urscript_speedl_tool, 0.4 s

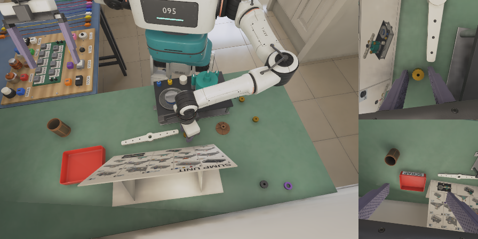R -414 448 434, 5 88 -48, 99 0 12, 128. L 5 758 304, 0 100 0, -42 0 91, 44. Base. Camera 1572, -3 90 44, 100 3 0

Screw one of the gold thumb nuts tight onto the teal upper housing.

speedl(in_tool([0.000, 0.000, 0.000, 0.00, 0.00, 0.00]), a=5) # right
rq_move(0) # right
speedl(in_tool([0.000, 0.000, 0.001, 0.00, 0.00, 0.00]), a=5) # left
rq_move(232) # left
set_base([0.000, 0.000, 0.000])
